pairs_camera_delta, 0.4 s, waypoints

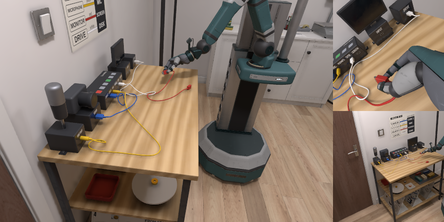R 1 -206 1117, -54 74 -41, -67 -8 74, 2, tips 17 34 124, 16 57 125, 6 45 64. Base. Camera 525, 5 -83 -55

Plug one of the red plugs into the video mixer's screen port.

position x=-3 y=+2 z=-1 rotation rx=-1.1 ry=+0.8 rz=+0.0 grip=-2 thumb thumb_x=+1 thumb_y=+5 thumb_z=-1 index index_x=+1 index_y=-5 index_z=-1 middle middle_x=+0 middle_y=+0 middle_z=+1 | base forward=+0 left=+0 turn_left=+0.0
